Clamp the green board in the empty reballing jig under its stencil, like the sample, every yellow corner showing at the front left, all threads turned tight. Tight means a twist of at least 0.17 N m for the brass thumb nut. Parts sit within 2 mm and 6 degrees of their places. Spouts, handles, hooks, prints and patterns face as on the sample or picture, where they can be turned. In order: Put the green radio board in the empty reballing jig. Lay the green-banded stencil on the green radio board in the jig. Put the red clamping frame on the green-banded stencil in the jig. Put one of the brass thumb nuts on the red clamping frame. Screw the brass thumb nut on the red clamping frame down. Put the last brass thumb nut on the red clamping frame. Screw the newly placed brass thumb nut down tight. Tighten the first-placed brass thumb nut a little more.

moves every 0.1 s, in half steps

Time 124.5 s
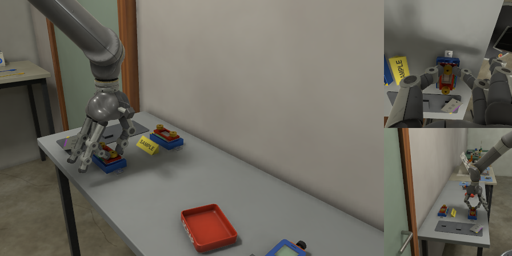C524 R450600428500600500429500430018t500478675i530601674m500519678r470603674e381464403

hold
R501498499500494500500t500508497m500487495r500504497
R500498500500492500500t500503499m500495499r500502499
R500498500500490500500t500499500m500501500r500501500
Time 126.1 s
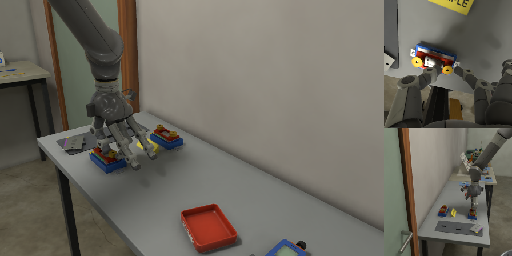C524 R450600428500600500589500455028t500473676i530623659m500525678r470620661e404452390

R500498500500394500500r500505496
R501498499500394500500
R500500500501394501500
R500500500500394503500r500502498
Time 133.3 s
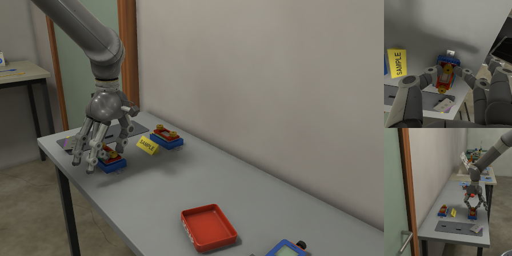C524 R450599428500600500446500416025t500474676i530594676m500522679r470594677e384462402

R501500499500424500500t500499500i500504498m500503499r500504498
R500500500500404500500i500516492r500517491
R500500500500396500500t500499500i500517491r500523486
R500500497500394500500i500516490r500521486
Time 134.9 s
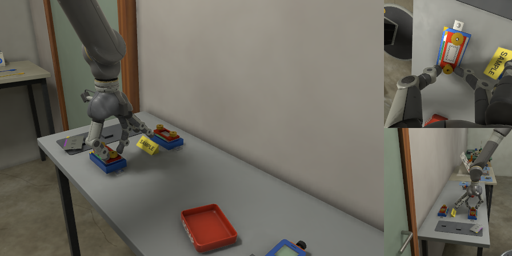C524 R450599428501600500548500588029t500473676i530624657m500525678r470625657e419449381

R500500500500394500500
R500500497499396501500
R499500499499396501500
R500500500501396501500
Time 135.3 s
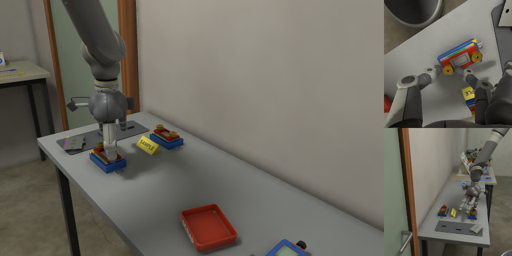C524 R450600428500600500478500598029t500473676i530624657m500525678r470625657e427450376

R500500500501396501500
R501500499500394500500
R500500500500394500500
R499500499500396500500e526508481
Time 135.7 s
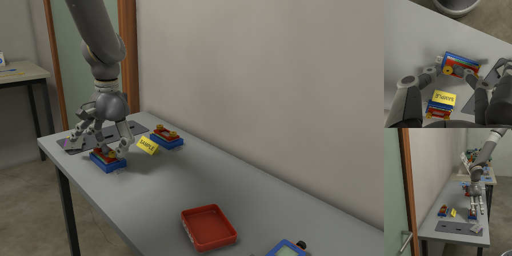C524 R450600428500600500409500541029t500473676i530624657m500525678r470625657e435451371

R500500500500396500500
R500500500500394500500
R500500500500394500500
R500500500500398500500
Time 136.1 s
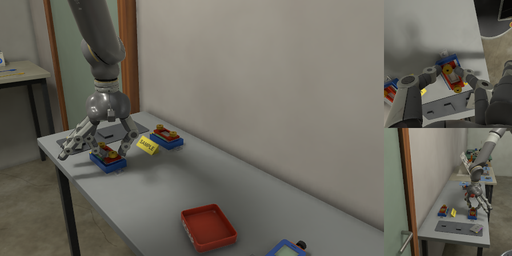C524 R450600428500600500408500461029t500473676i530624657m500525678r470625657e441454366

R500500500500414500500
R500500500500434500500
R500500500500464500500
hold
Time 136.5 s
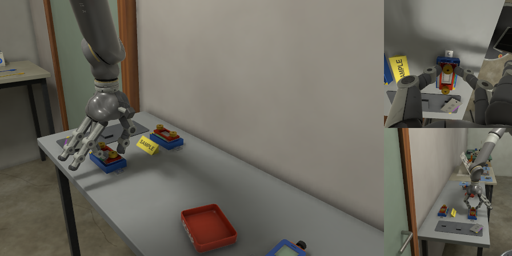C524 R450599428500600500431500427029t500473676i530624657m500525678r470625657e445456363

hold
R500500500500504500500t500504500m500497500
R501500499500508500500t500505500m500496500
R501500499500512500500t500505500m500496500
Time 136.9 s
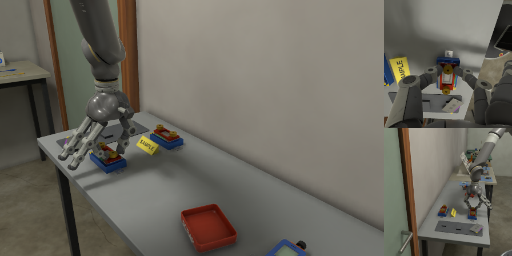C524 R450600428500600500428500430023t500476676i530624657m500522678r470625657e445456363

R499500499500516500500t500505500m500496500
R499500499500532500500t500499500m500496500
R499500499500550500500t500504499m500495499
R500500500500574500500t500513495i500495504m500482493r500497503
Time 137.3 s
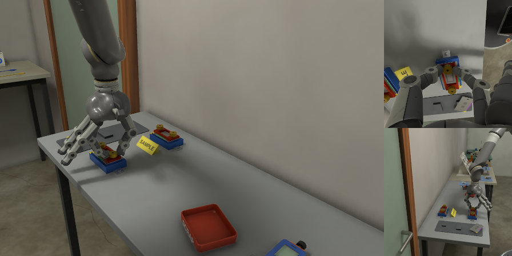C524 R450600428500600500410500456020t500477676i530624657m500520678r470625657e443455365

R500500500500596500500t500523490i500493506m500470485r500493506
R500500500500604500500t500525489i500492506m500466483r500491508
R500498500500606500500i500492506m500466482r500492506
R500498500500606500500i500492506m500466483r500492506
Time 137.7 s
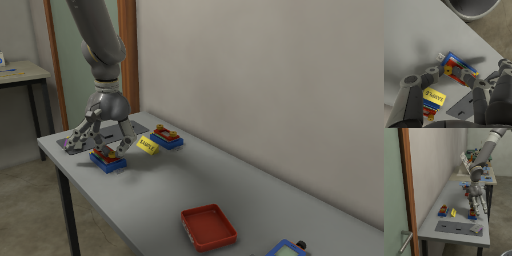C524 R450600428500600500403500524017t500479675i530616664m500519677r470615665e437452369

R500498500500606500500i500492505r500494504
R500498500500604500500i500492505r500498501
R500498500500604500500i500492505e462490525
R500498500500606500500i500492505r500502498
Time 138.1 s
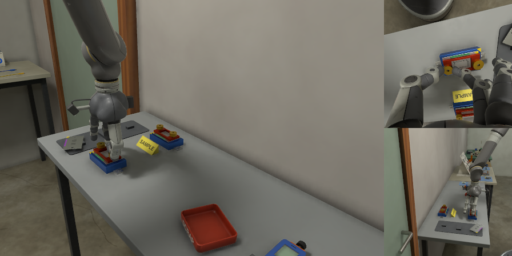C524 R450600428500600500461500592017t500479675i530605671m500519677r470604673e430450374

R500498500500606500500i500492505
R500498500500604500500i500492504
R500498500499604499500
R500498500499604499500
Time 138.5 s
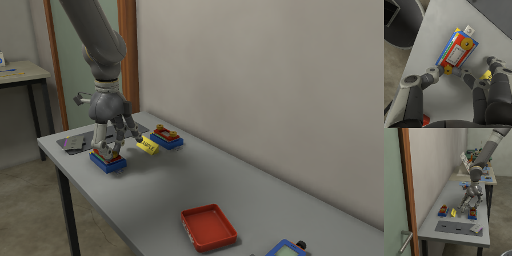C524 R450600428500600500540500592017t500479675i530596676m500519677r470602674e422449379

R501498499500604500500
R501498499500606500500
R501498499500606500500
R501498499499604499500
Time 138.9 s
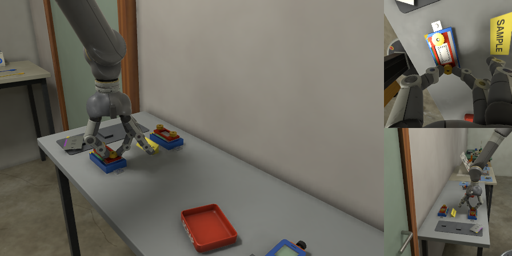C524 R450600428500600500594500533017t500479675i530596676m500519677r470602674e414450384

R501498499499604499500
R501498499501604499500
R501498499501604499500
R501498499500606500500i500498501
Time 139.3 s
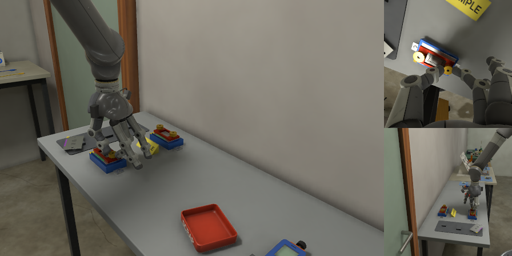C524 R450600428500600500589500454016t500479675i530596676m500519677r470602674e406451389

R501498499500606500500
R500496497499604499500
R500498497499604499500
R500498497500604500500
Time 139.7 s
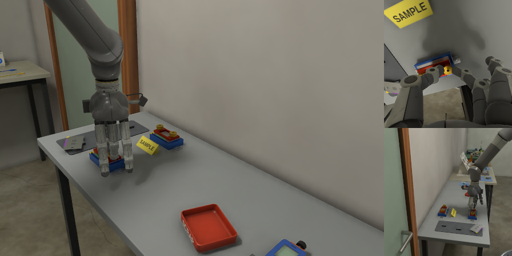C524 R450600428500600500527500404017t500479675i530594677m500519677r470602674e396455395

R500496497500604500500
R500498497499604499500
R500498497499602499500
R500496497500588500500
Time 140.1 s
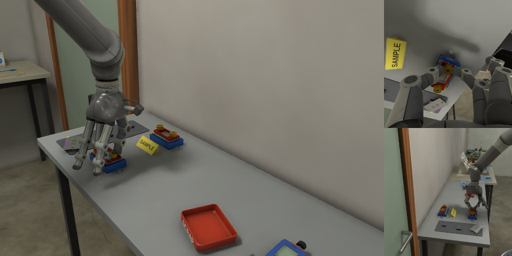C524 R450600428500600500451500413017t500479675i530594677m500519677r470602674e387460400

R500496497500566500500
R499498499500536500500
hold
hold
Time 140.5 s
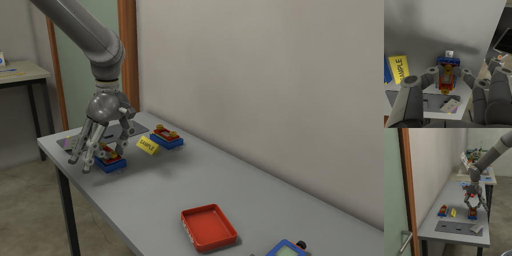C524 R450600428500600500432500427017t500479675i530594677m500519677r470602674e383463402

R501496499500496500500t500518493m500473488r500505497
R500496497500492500500t500506498m500490497r500502499
R499496499500490500500t500499500m500501500r500501500
R500498500500486500500t500498500m500502500r500499500
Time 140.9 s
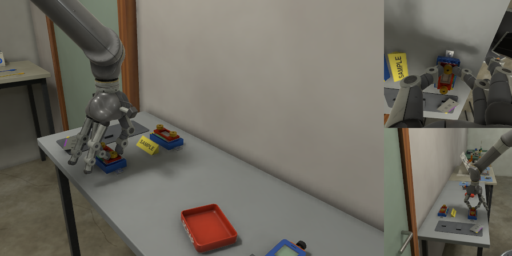C524 R450600428500600500437500422020t500477676i530594677m500521678r470602674e384462402

R500498500500470500500t500497500m500503500
R500498497500450500500r500498502
R500500497500426500500i500506497m500502500r500501500
R500500500500406500500t500498500i500514493r500508495
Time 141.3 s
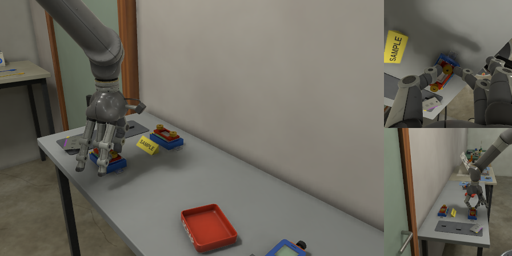C524 R450599428500600500479500402025t500475676i530597675m500523678r470603674e388459399

R500500500500398500500r500511493
R500500500500396500500
R500500500500396500500i500510493m500501500
R500498500500396500500i500512491r500510492
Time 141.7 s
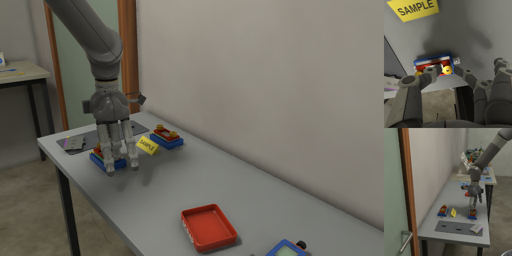C524 R450600428501600500556500417027t500474676i530612667m500524678r470610669e398454394

R500498500499396501500i500513490r500508494
R500500500499400501500i500509493r500514488
R500502500501416501500i500506495r500513489
R500502500501436501500
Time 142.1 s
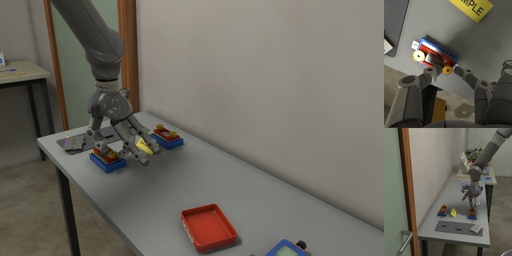C524 R450600428500600500596500474028t500474676i530623658m500524678r470619662e406451389

R500502497500464500500r500507494
Ri500501499r500503497
R500500500t500499500r500504496
R500500500r500502498
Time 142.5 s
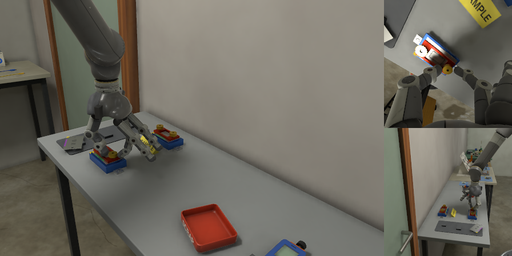C524 R450600428500600500599500484028t500474676i530624657m500524678r470623659e408451388

Rt500504500m500496500
R500500500500500500500m500495500
Rt500505500m500495500
Rt500499500m500499500
Rt500509497i500497502m500486495r500497503
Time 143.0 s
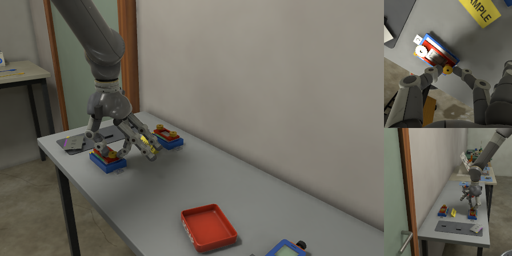C524 R450600428500600500599500484023t500476676i530624657m500521678r470625657e408451388

Rt500519492i500493506m500471487r500493506
R500500500500502500500t500527488i500492506m500462479r500493506
R500500500500518500500i500492506m500463480r500492506
R500500500500534500500i500492506m500463480r500492506
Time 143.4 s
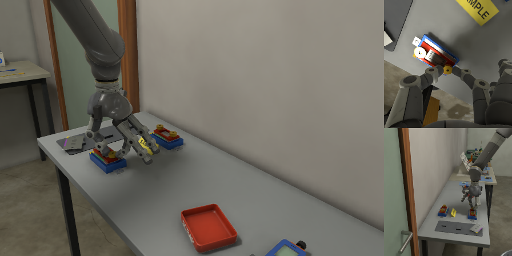C524 R450600428500600500597500474018t500478675i530615664m500519677r470616664e407451388

R500500500500540500500i500492505r500492506
R500500500500540500500i500492505r500492505
R501498501500540500500i500492505r500492505
R501498501500542500500i500492505r500492505
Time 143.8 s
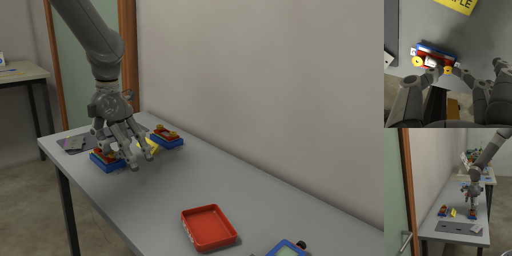C524 R450600428500600500584500446017t500479675i530605671m500518677r470606671e404452390

R500500500500542500500i500492504r500492504
R501500499500540500500i500491504r500494503
R500500500500540500500
R500500500500542500500i500496502r500495502
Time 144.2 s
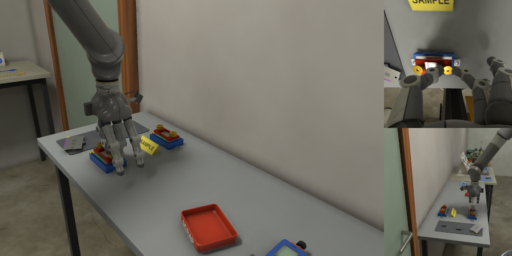C524 R450600428499600500563500423016t500479675i530596675m500518677r470599674e401453392

R501498499499542499500e473510513
R500500500499540499500
R500500500500540500500
R501498499500540500500
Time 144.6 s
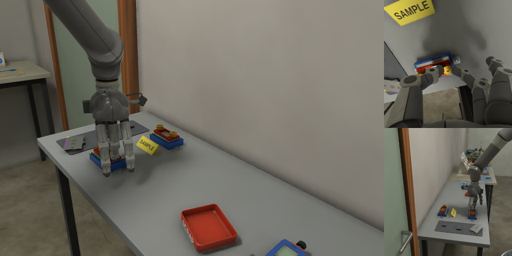C524 R450600428500600500541500409016t500479675i530595676m500518677r470595676e397455395

R501500499500532500500
R500500500500520500500
R501500499500516500500
R501500499500516500500
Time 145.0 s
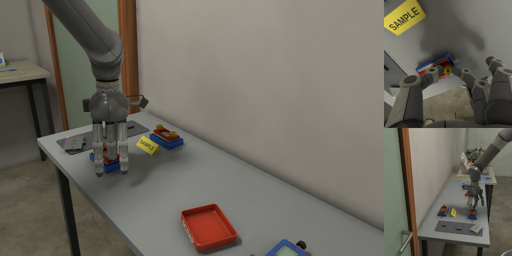C524 R450600428500600500523500403016t500479675i530595676m500518677r470595676e395456396

R500500500500516500500
R500500500500514500500
R500500500500510500500
hold
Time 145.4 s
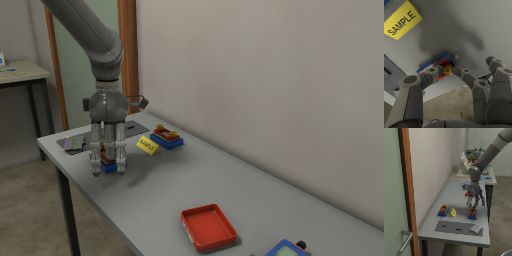C524 R450600428500600500516500401016t500479675i530595676m500518677r470595676e394456397

hold
R500498497t500512495m500480492
Rt500501500m500499500
R500496500t500499500m500501500
Rt500498500m500503500
Rt500497499m500503499
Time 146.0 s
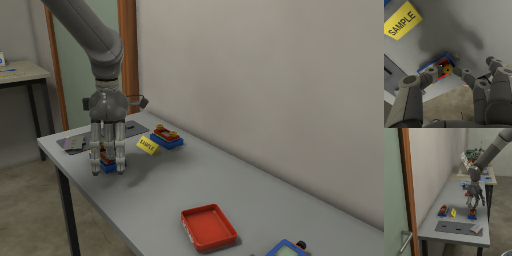C524 R450599428500600500515500401022t500476675i530595676m500521678r470595676e393456396

hold
Rt500498500
Ri500513493m500502501r500513493
R500496500500498500500t500498501i500517491m500502501r500517491
R500482500500482500500i500521488m500502501r500517490
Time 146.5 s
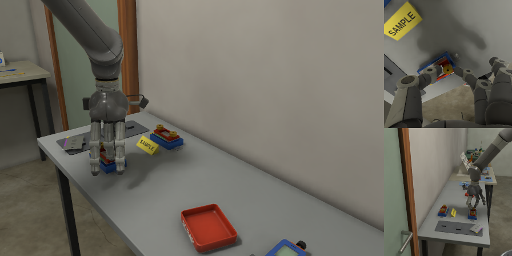C524 R450599428500600500515500401027t500474675i530605671m500524678r470605671e393456396

R496466502500464500500i500517488r500515489
R485470513500438500500i500512491m500501500r500513490
R474482527500416500500m500501500
R468492536500408500500r500505496
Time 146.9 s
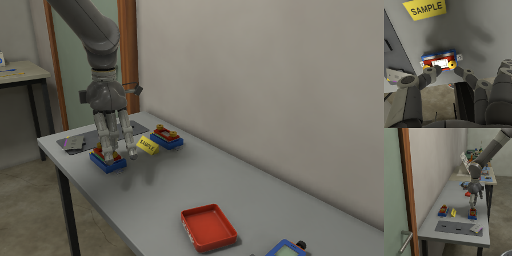C524 R447593431500600500557500418029t500473676i530621660m500525678r470622659e394451392

R467498538500408500500i500503497r500502498
R465500536500410500500
R465504536500418500500i500502498r500501499
R475518526500446500500i500504496
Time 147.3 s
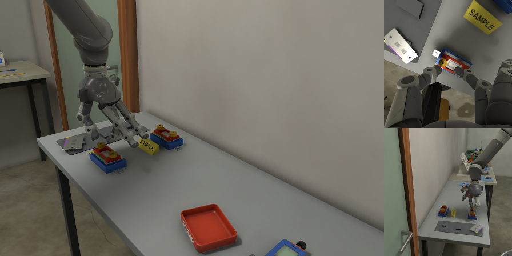C524 R440593438500600500594500466030t500473676i530622660m500525678r470624657e396450390

R488530513500478500500
R496530504501494501500
R500524500
hold
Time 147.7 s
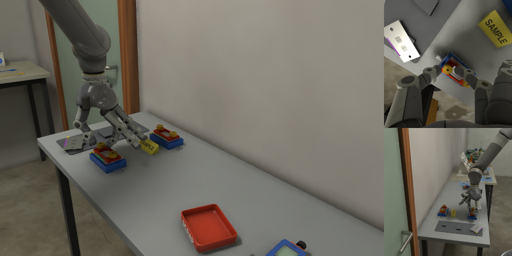C524 R438599441500600500599500484030t500473676i530622659m500525678r470624657e398453393

hold
R499500499
hold
R500500500t500503500i500503497m500496500
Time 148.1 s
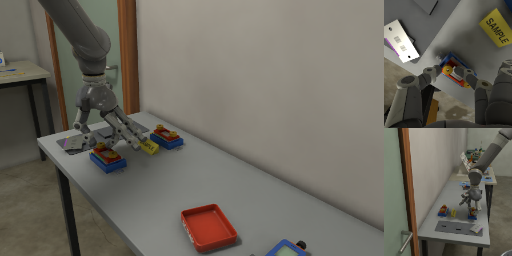C524 R438600441500600500599500484029t500473676i530622659m500525678r470624657e399453393

Rt500504500m500495500
Rt500504500m500495500
Rt500504500i500503497m500495500
Rt500504500m500495500
Rt500504499i500503497m500493498r500499501
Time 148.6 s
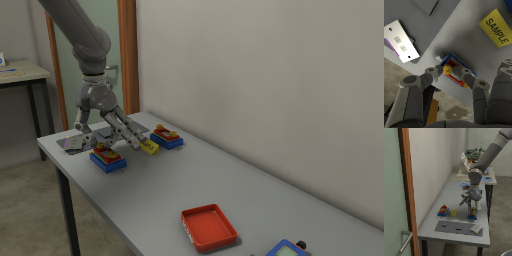C524 R438600441500600500599500483020t500477676i530621660m500520679r470624657e399453393

Rt500513495i500500499m500479491r500495505
Rt500522490i500497503m500466482r500493506
R500500500499502501500t500525488i500494505m500463479r500493506
R500498500500518500500t500525489i500494505m500463480r500492506
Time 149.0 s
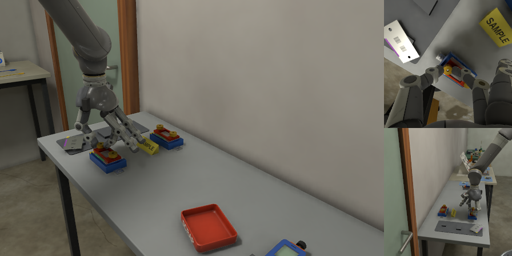C524 R438600441500600500599500483017t500479675i530617664m500518677r470618662e399454393

R500498500500534500500i500493505r500492506
R500498500500540500500r500492506
R500498500500542500500i500496503r500492505
R500498500500542500500i500495503r500492505
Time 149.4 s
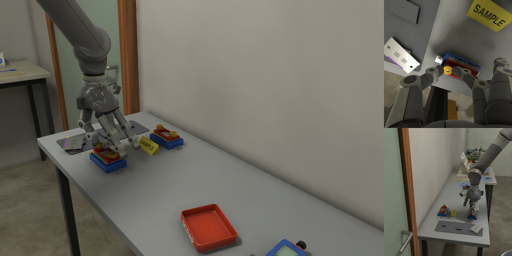C524 R438600441500600500588500453017t500479675i530609669m500518677r470607670e395454395

R500498500500542500500
R500498500500542500500i500499501r500494503
R500498500500540500500i500497501
R500498500500530500500i500497501r500496502
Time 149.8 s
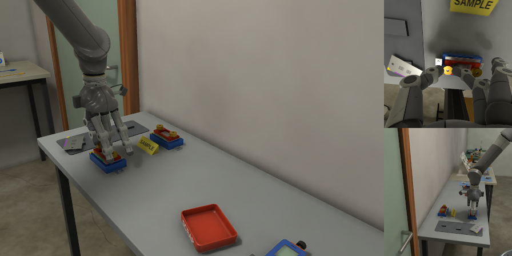C524 R437600441500600500571500429017t500478675i530604672m500518677r470600674e392456396

R500498500500520500500i500498501r500496502
R500498500500516500500i500495502r500496502
R500498500500516500500
R500500500500496500500
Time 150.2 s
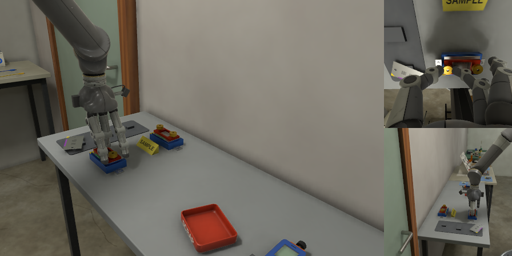C524 R437600441500600500565500424017t500479675i530599674m500519677r470597676e390456397

Ri500495502m500462480r500498501
hold
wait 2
R500498500t500515494m500476490
Rt500503499i500501500m500496499
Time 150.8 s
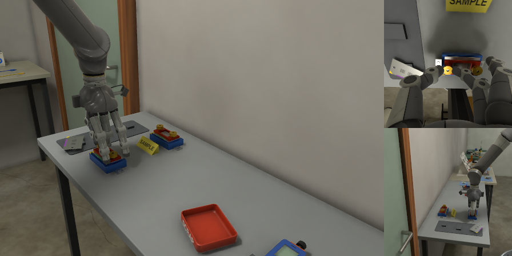C524 R437600441500600500568500426017t500478675i530595676m500519678r470595676e391456397

R500496500t500499500m500501500
Rt500498500m500502500
Rt500497500m500502500
Rt500497499m500502499
Rt500497500
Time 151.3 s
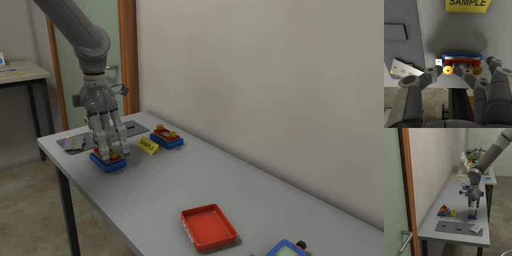C524 R437599441500600500567500426024t500475675i530596676m500522678r470595676e391456396

Rt500499500i500503498m500502500r500504498
R501496499t500496500i500516491m500505500r500516491
R501482499t500487501i500517490m500514501r500517490
R499464499t500484501i500516490m500516501r500516490
